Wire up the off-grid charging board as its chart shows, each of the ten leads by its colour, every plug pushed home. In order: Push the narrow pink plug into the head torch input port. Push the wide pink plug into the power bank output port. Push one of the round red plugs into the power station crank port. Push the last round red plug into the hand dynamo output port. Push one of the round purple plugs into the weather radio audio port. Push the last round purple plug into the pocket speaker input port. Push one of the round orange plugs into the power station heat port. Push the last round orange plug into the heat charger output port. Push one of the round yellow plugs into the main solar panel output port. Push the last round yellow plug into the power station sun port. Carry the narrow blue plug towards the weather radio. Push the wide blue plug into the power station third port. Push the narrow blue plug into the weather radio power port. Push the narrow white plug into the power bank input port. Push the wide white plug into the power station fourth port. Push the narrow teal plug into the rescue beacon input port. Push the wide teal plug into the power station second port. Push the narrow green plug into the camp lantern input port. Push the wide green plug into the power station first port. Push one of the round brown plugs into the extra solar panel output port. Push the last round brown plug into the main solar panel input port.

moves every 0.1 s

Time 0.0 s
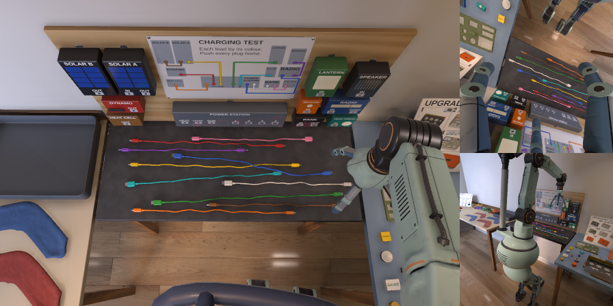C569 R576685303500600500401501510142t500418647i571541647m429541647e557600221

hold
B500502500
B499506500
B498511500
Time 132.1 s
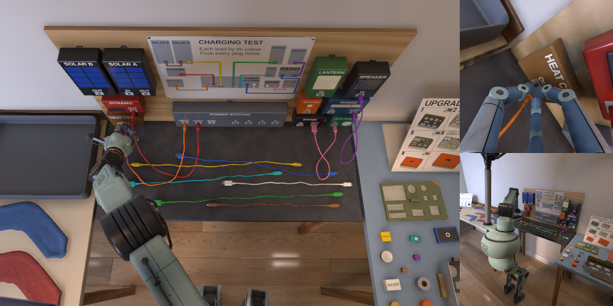C569 R411759373498553585586458528002t500487645i501501641m489506645e453664274

R497503508502511501500t499517490m519483485
R499503507503504500500t499517490i489494492
R503503505503494499500
R502501506499496500500t500517491i488493491m522488485
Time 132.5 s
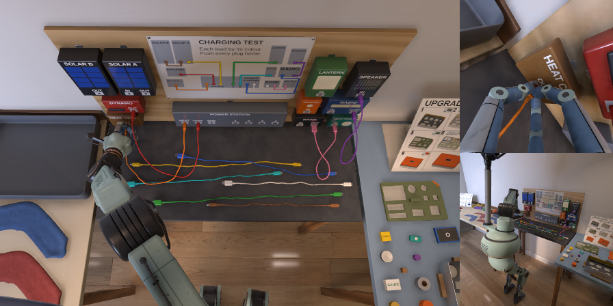C569 R411759374500551586587457525002t500487645i501500641m489505645e452666274

R500500506495503501500
hold
R500502505501500500500
hold
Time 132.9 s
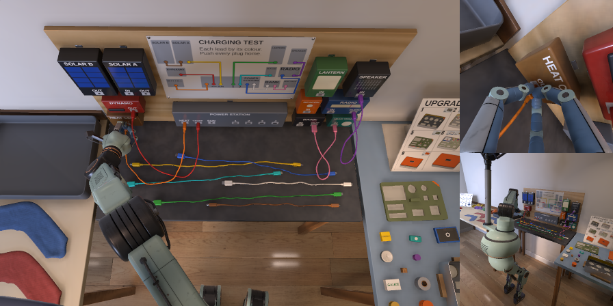C569 R411759374502553585588458524001t500488645i501501640m489507645e452666274

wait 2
Rm521486485
R501502506
hold
R501502507
hold
R500502506501500500500
Ri489494492m521485485
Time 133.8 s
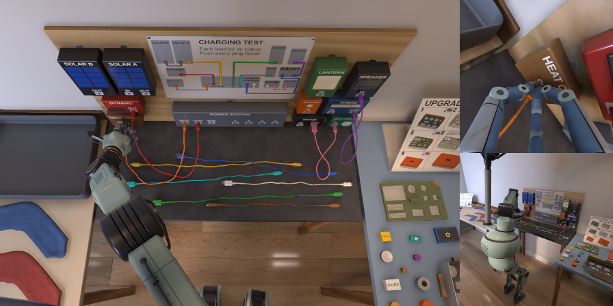C569 R411759374502553585588458524001t500488645i500501640m489507645e452666274

hold
Rt500513494i492495495m516488490
R501502504t500504498i497498498m506496497
R501502502t500499500i501501500m499501500
R500502501t500497500i503502500m497502500
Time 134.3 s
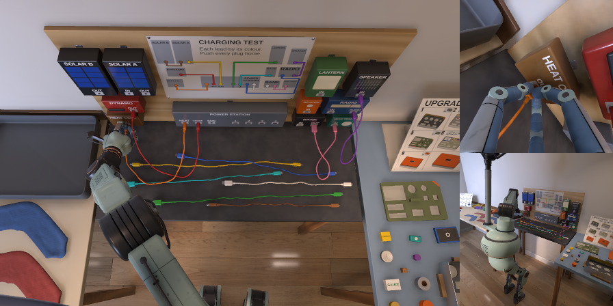C569 R411759374502552585588458524003t500486646i501501640m488508646e452666274

R500502500t500496500i505503501m496502500
R500501498
R500500497
R500499496i505503502
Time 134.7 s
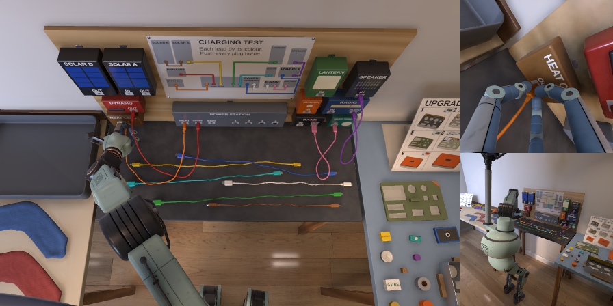C569 R411760374502552585588458524012t500482646i505503641m485509646e451666274

R500498494t500498501i508505504m498501501
R499493490499504500500i509505504
R499487486499508500500i508504504m498501501
R496482482499510500500t500499500i506503502
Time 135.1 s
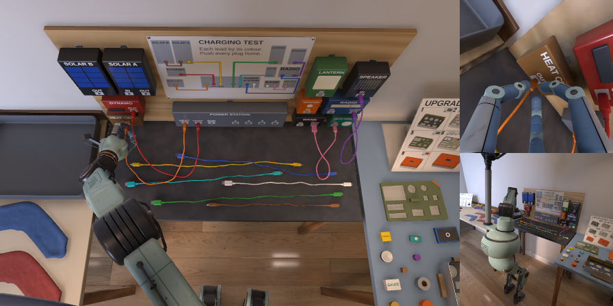C569 R411756368508553584589458518021t500481647i515509646m483510646e450662272

R492478480499511500500t500499500m499500500
R486469480500513500500i502501501
R481463479500515500500t500499500i502501501m499500500
R481459476499517500500t500499500
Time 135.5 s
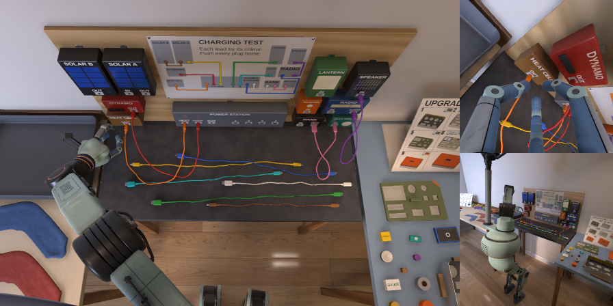C569 R405741359524553581591459500025t500480646i518510647m482510646e445657264

R489462476498518501500
R510471479499518501500
R531481483499517500500
R544491489499514500500
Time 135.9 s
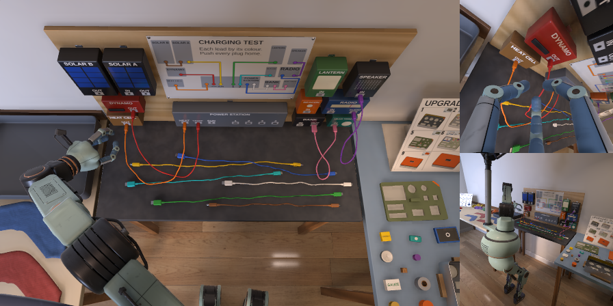C569 R410731351541555573589460480026t500479646i518510647m482510647e443651260

R551499493499512500500
R555503494499511500500
R555503494500511500500
R554503494500511500500
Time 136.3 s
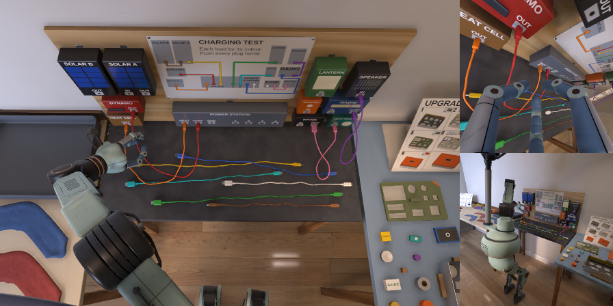C569 R436731347553556564585460465026t500479646i518510647m482510647e452643261

R553503494499511500500
R554503494499511500500
R554503494499511500500
R554503494499511500500
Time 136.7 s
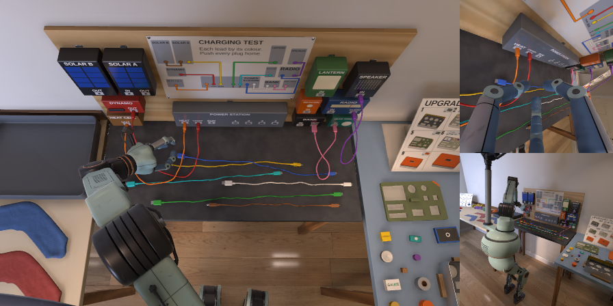C569 R459733344562557554578461452026t500479646i518510647m482510647e461637263

R553503495499511500500
R552502495500511500500
R552503494500511500500
R554503494499511500500
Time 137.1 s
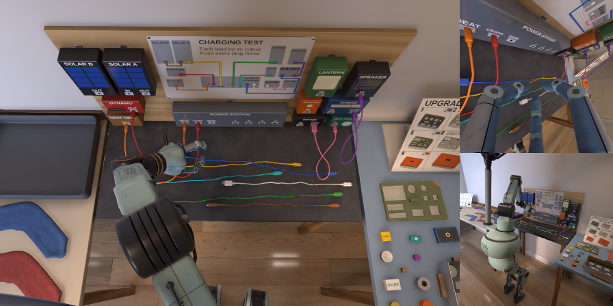C569 R483734341569557544570461440026t500479646i518510647m482510647e471633266

R553503494499510500500
R552502494499510500500
R553503494499510500500
R553505496500510500500
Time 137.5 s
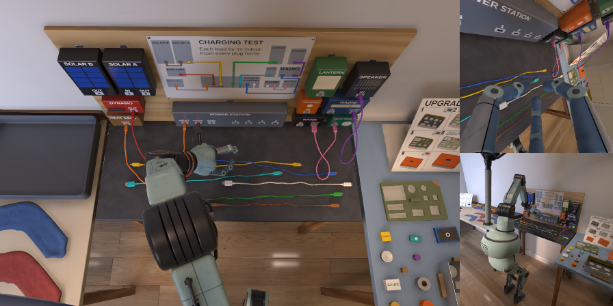C569 R506735338575558532561460431026t500479646i518510647m482510647e481631268

R553508498500510500500
R551513502500508500500
R549519505500507500500
R547524509500506500500
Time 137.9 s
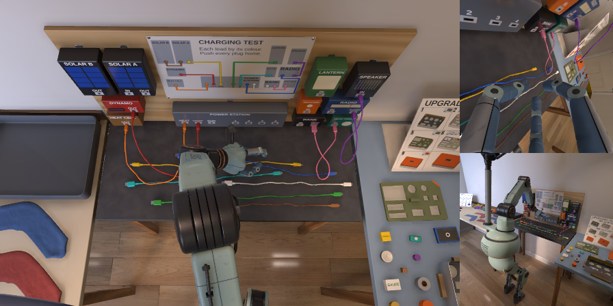C569 R528742339578558523552460424026t500479646i518510647m482510647e491634273

R544527512500504500500
R544530513500503500500
R542529513500503500500
R539527512500503500500
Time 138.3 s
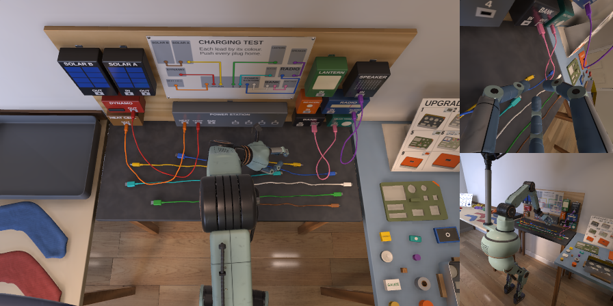C569 R548755344579559517547460421026t500479646i518510647m482510647e500645282

R536526511500502500500
R528523508500501500500
R519519505
R512516504501500500500
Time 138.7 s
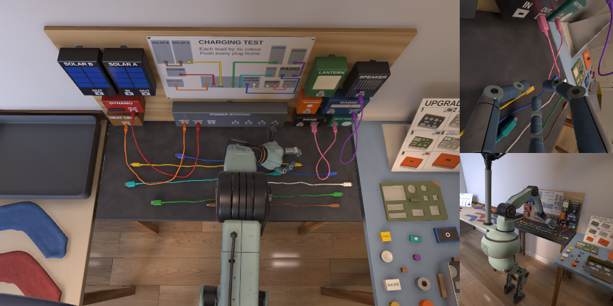C569 R559764347579559516545460421026t500479646i518510647m482510647e507655287

R509514503
R505509501
R502504500
R500502500
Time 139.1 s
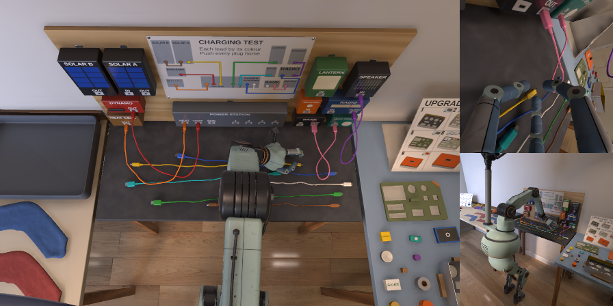C569 R561767347579559516545460420026t500479646i518510647m482510647e508659288

hold
hold
R500500500
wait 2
R503505495499501500500
R506509490499502499500
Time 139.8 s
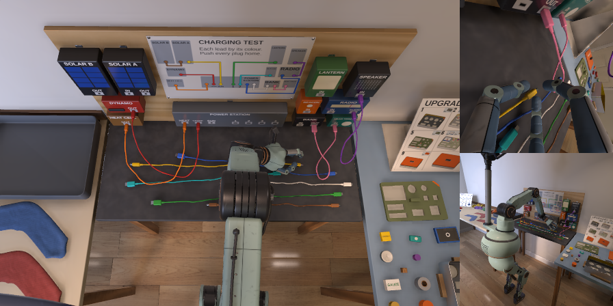C569 R561768346579559515545460420026t500479646i518510647m482510647e509659288

R505510491
R503509495500501500500
R502509498
R502508499t500506500i494497500m505497500
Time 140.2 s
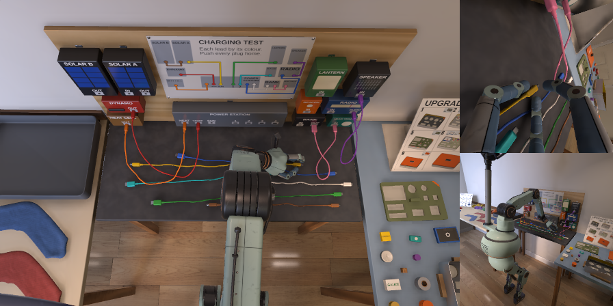C569 R563772344580558514543459420026t500479646i518510647m482510647e509662289

R501505500t500503500i498499499m502499499
R500503500t500504498i493496497m506496497
R500503501t500507497i489494495m509493495
Rt500508497i489494495m510493496
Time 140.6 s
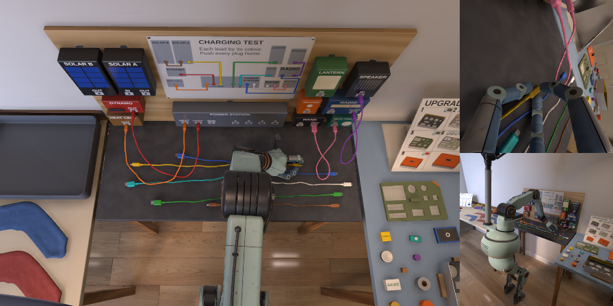C569 R563774344580558514543459420012t500485645i511506644m489508644e509663290

R500502500t500506498
R501502500t500504499i498499499m504495498
Rt500503499i501500501
Rt500504499i500500501m504493497
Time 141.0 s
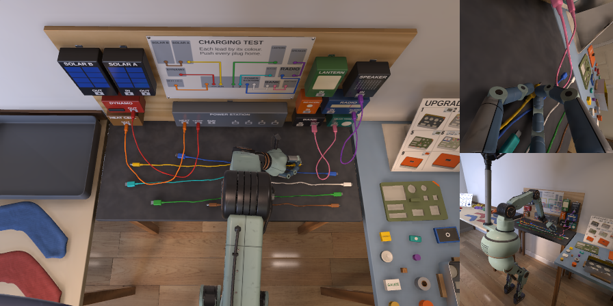C569 R563774344580558514543459420005t500487645i505503642m491509645e509664290

Rt500505498i498499499m506493496
Rm506492496
Rt500506498i497498498
hold
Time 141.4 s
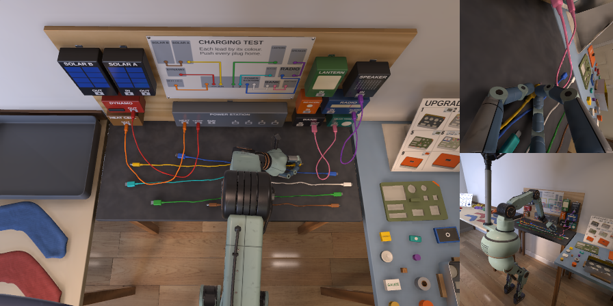C569 R563774344580558514544459420005t500487645i505503642m491509645e509664290

R500500500t500507497i495497498m509491495
R500491499t500511494i491495494m514488491
R501480500t500512494i490494494m515487490
R503471500t500508497i496498498m509490494
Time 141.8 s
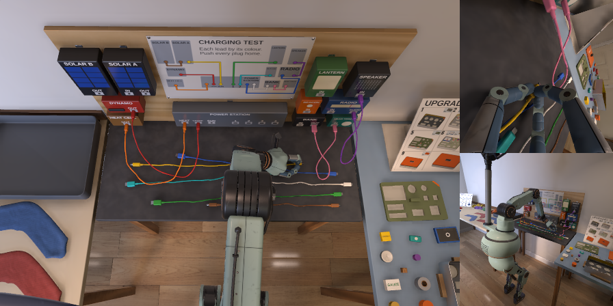C569 R563770344580558514544460420003t500488645i503501641m492509645e510660289

R505467500
R511461501t500508496
R515457502
R518453502
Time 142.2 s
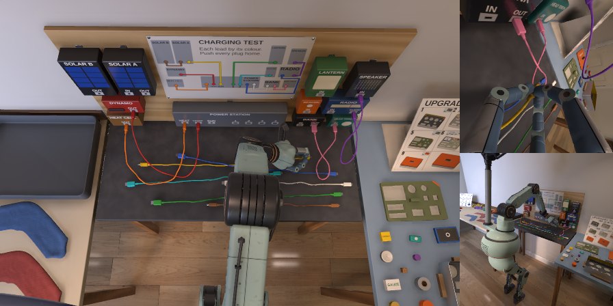C569 R567754344580559514544460420003t500488646i503501642m492509645e511648283

R519451502
R519451502
R519451502
R519451502
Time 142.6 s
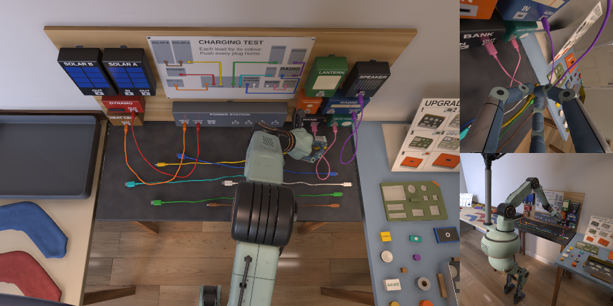C569 R576732345580559514544459420003t500488645i503501642m492509645e515635275

R519451502
R519451503
R519451503
R519452502501501500500
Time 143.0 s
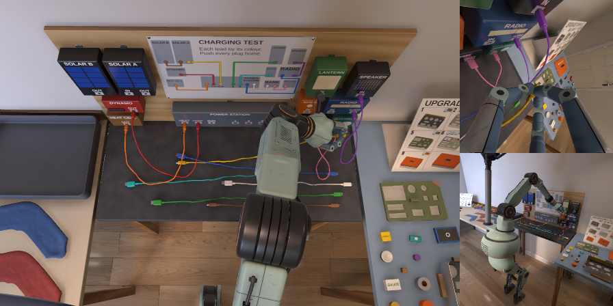C569 R584711346580559514544459420003t500488645i503501642m492509645e517626267

R519452502
R519451502
R519452502
R519450502
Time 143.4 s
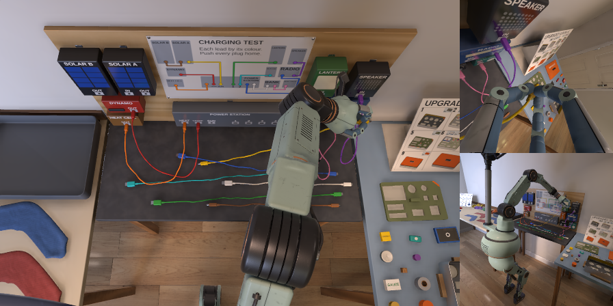C569 R592689347580559513543460419003t500488645i503501642m492509645e519621261

R519452502
R519451502
R519451502
R519451502
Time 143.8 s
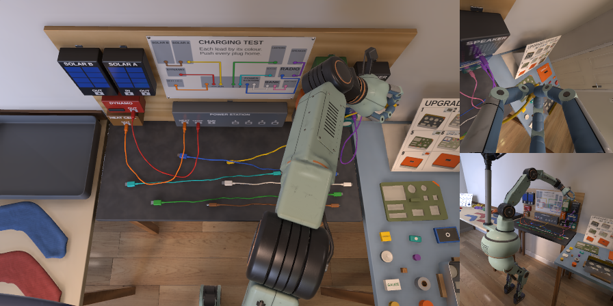C569 R600668348580559513543460419003t500488645i503501642m492509645e521620258

R519452503
R519454503
R517458502t500509496i495498497m510490493
R513466501t500508496i496498498
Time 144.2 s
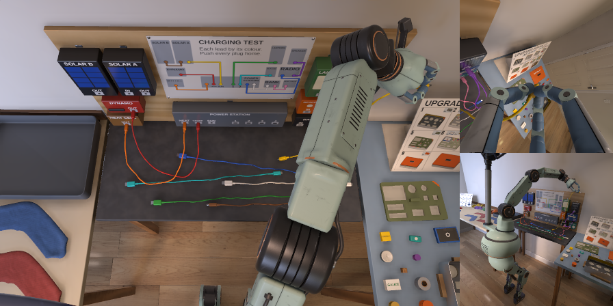C569 R608648348580559513543460419003t500488645i503501642m492509645e525623261

R509476501
R505487501
hold
hold
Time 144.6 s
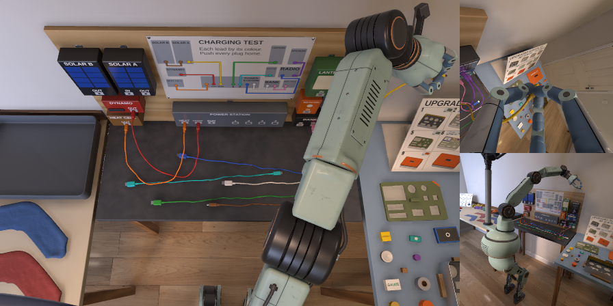C569 R611641349580559513543460419003t500488646i503501642m492509645e528626263

hold
hold
hold
hold
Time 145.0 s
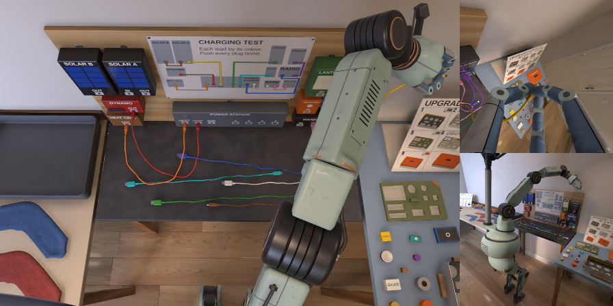C569 R611641349580559513543460419003t500488646i503501642m492509645e527625263

hold
hold
hold
hold
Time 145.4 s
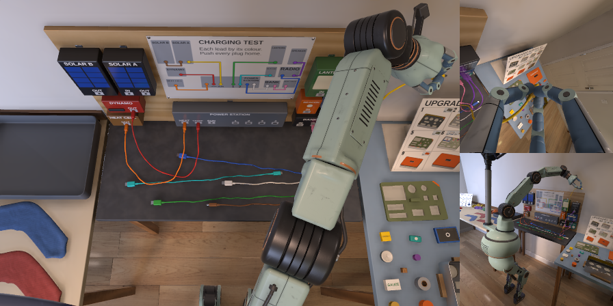C569 R611641349580559513543460419003t500488646i503501642m492509645e527625263

hold
hold
hold
hold
R490500500
